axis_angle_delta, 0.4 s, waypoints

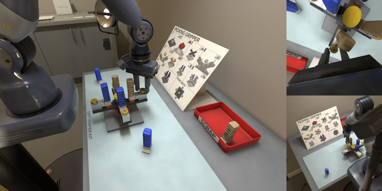R 431 -9 128, 0 1 -100, -69 72 0, 33. Base. Camera 293 -478 466, 23 76 -61, 95 -31 -3

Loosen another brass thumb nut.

position: 0.1 0.0 0.0; rotation: 0.00 0.01 -1.00 50.8
base: 0.0 0.0 0.0
